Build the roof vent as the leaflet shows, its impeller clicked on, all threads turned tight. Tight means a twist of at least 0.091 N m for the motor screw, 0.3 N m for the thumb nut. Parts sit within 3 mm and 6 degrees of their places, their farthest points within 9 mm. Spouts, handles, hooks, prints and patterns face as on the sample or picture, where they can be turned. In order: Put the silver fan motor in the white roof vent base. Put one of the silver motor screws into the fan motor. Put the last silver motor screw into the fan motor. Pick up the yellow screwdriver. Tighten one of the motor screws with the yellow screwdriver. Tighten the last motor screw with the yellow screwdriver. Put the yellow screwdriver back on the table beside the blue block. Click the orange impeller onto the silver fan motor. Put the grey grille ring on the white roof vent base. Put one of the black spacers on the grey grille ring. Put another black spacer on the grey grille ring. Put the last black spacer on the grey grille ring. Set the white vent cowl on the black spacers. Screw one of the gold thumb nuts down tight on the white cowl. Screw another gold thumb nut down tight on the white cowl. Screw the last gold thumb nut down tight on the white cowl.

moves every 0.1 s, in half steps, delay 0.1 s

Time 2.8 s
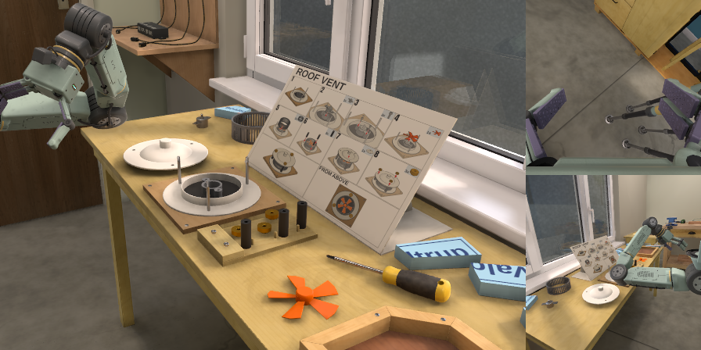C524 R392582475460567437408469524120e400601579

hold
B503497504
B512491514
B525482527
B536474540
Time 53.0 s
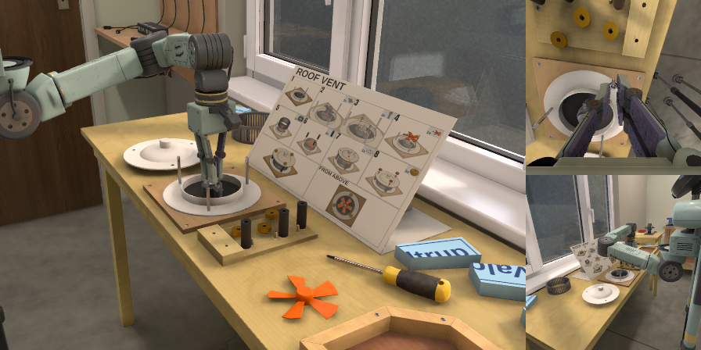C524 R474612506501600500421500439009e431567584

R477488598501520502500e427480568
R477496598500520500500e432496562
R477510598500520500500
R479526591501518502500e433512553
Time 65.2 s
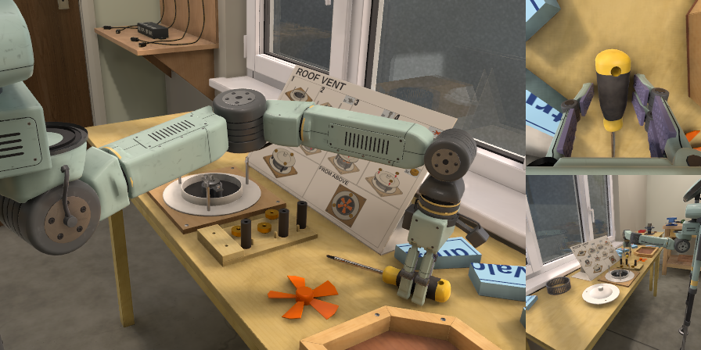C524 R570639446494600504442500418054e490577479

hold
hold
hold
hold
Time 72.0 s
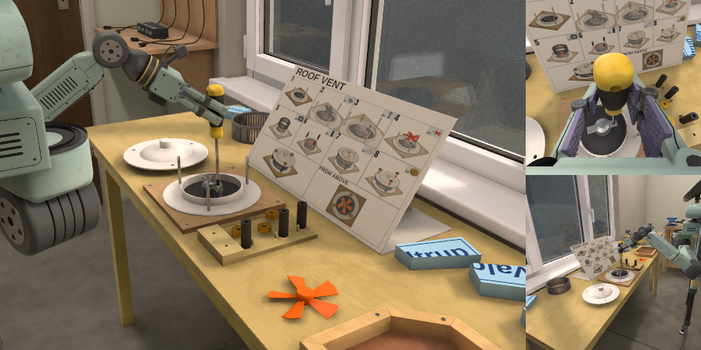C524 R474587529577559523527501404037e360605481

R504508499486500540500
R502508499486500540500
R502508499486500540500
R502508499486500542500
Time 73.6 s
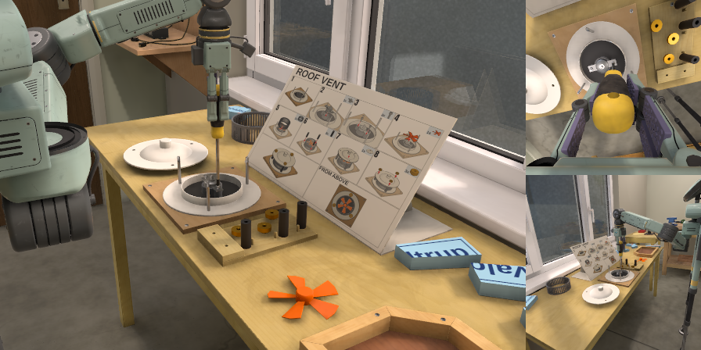C524 R475586529499600500527500404036e396555497

hold
R498508501500500500490
R497508499499506498500
R498506501499540498500
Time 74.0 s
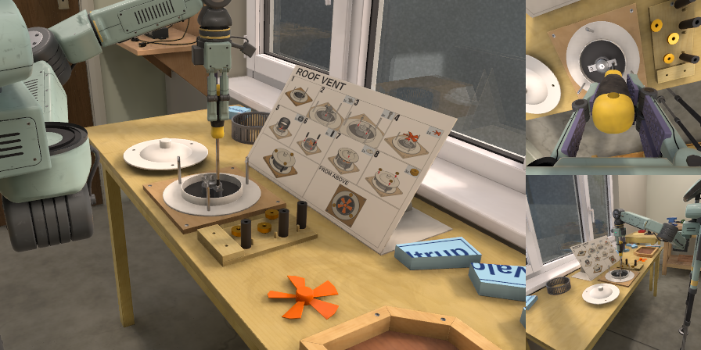C524 R475586529499600500527500404036e396555497

R501506502500578500500
R501506502500596500500e501504502
R501506502500600500500
R501506502500598500500e498502501
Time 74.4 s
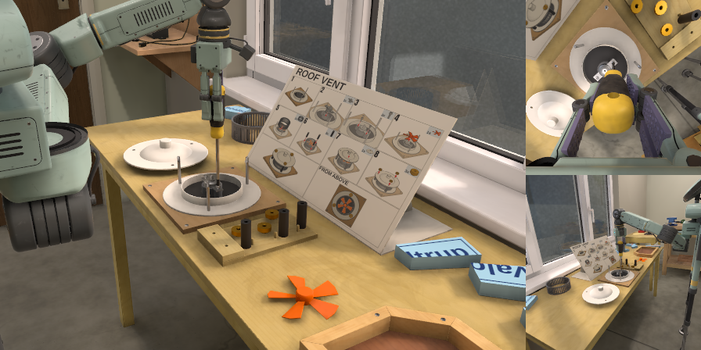C524 R474586529500600500471500404035e396557498

R503506501500600500500e500498500
R503508501500600500500e500502500
R503508501500602500500e499498498
R503508501498600501500e501504502
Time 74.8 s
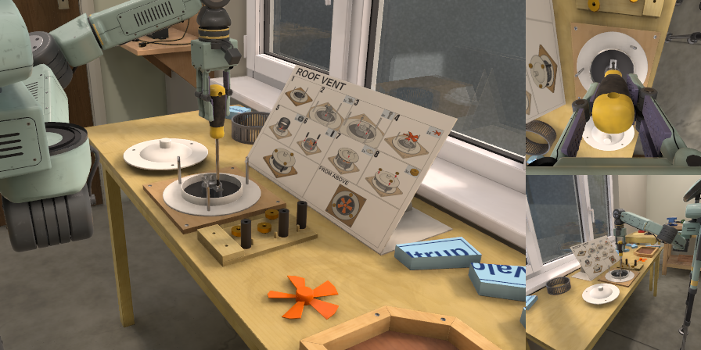C524 R475586530500600500419500441035e396557498

R503508501500600500500e499504503
R503508501500600500500e498502501
R503508501500598500500e501510504
R502508499500598500500e500502500
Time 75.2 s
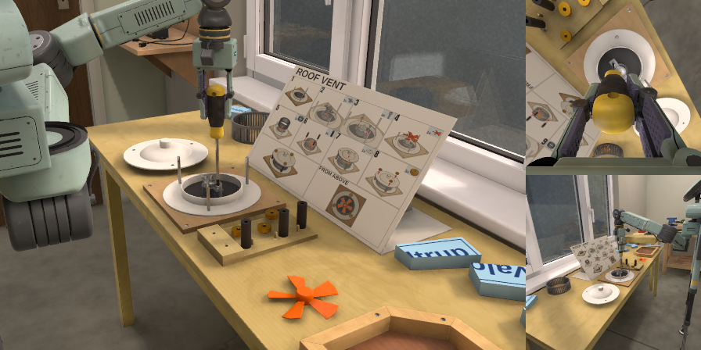C524 R475586530500600500402500520035e396556498

R502508499500600500500e498502501
R502508499500600500500e501518508
R503508501498594501500e504526511
R503508501498558501500
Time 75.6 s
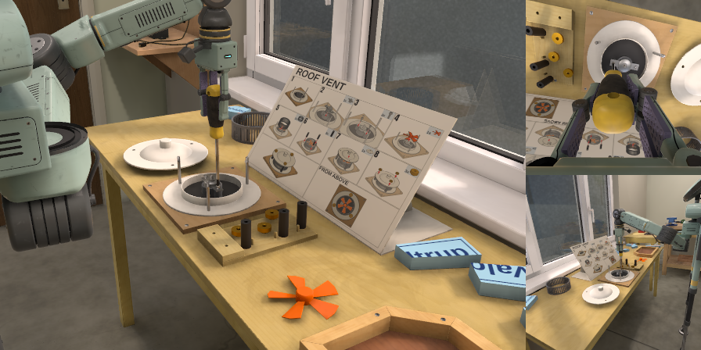C524 R475586529500600501434499575035e397558499

R500508500500522500500
hold
hold
R501494502
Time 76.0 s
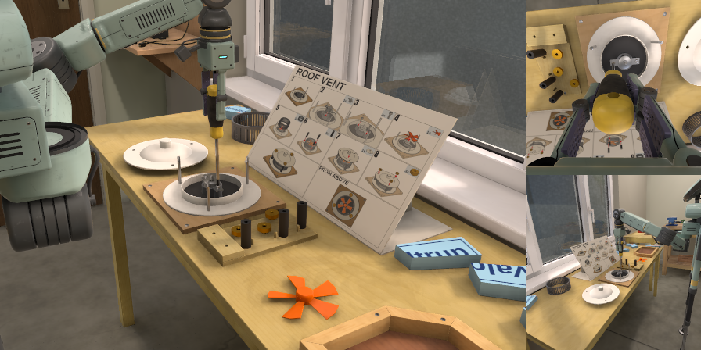C524 R475586529500600500456500590035e397559499

R501484502500492500500
R500484500500454500500
R500492500500414500500
R500498500500396500500
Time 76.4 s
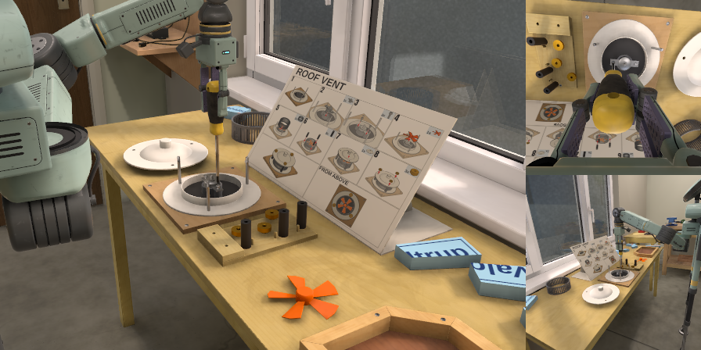C524 R475584530500600500436500577035e398557499

R498500501500394500500
R498500501500394500500e495486491
R498500501500390500500e497498497
R498502501500390500500e496506501
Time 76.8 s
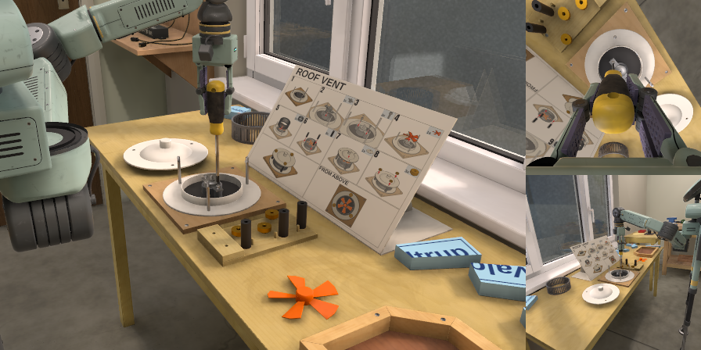C524 R475584530500600500400500508035e397553496

R497500499500390500500e497498499
R499500498500390500500e497496497
R499500498500392500500e497500499
R500500500500392500500e498504501
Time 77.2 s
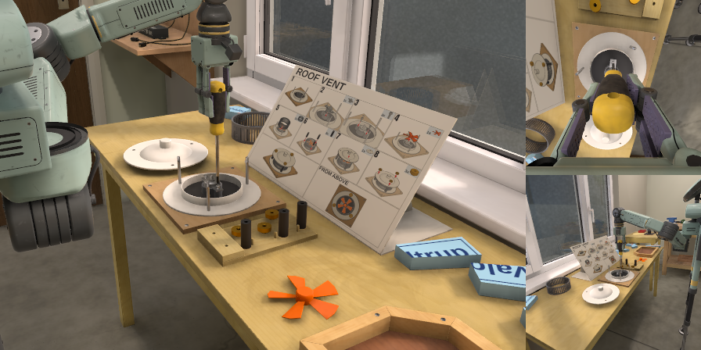C524 R475584530500600500427500431035e396552496

R500500500500392500500e498502501
R499500498500392500500e497500499
R499500498500392500500e497500499
R499500498500390500500e498502501
